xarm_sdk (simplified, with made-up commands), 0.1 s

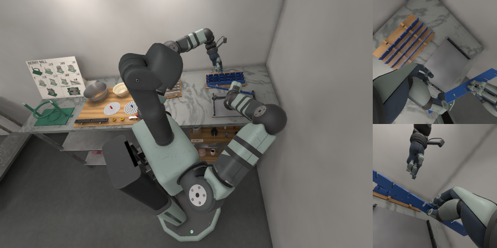R 528 185 181, 33 47 -82, 75 39 53, 0, tips 12 33 104, 20 45 106, 5 46 105, -9 35 50. L 546 310 217, -35 -83 -43, -47 -24 85, 29, tips 13 -11 91, 13 -68 91, 5 -37 62, -8 -34 55. Base. Camera 20 -328 862, 21 55 -81, 85 -51 -13
right.set_servo_cartesian([527.7, 185.0, 181.3, 147.1, -12.7, 125.7])
right.set_gripper_position(0)
right.move_thumb(11.9, 33.3, 104.4)
right.move_index(19.7, 44.8, 105.7)
right.move_middle(4.8, 45.7, 105.1)
right.move_ring(-8.6, 34.9, 49.9)
left.set_servo_cartesian([546.5, 310.2, 217.3, 116.8, -18.1, -31.7])
left.set_gripper_position(304)
left.move_thumb(12.8, -10.9, 90.8)
left.move_index(13.2, -67.8, 91.4)
left.move_middle(5.1, -36.9, 61.8)
left.move_ring(-8.3, -33.6, 55.0)
base.move(0.0, 0.0, 0.0)

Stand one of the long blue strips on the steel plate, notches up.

right.set_servo_cartesian([529.0, 183.8, 182.3, 147.7, -12.8, 126.0])
right.move_thumb(13.2, 39.9, 102.2)
right.move_index(18.9, 41.2, 104.5)
right.move_middle(4.6, 42.1, 103.4)
right.move_ring(-8.6, 34.9, 49.8)
left.set_servo_cartesian([546.7, 310.0, 217.0, 116.7, -18.1, -31.6])
left.move_thumb(13.1, -10.9, 90.0)
left.move_index(13.2, -67.9, 91.3)
left.move_middle(5.1, -37.0, 61.6)
left.move_ring(-8.4, -33.6, 55.1)
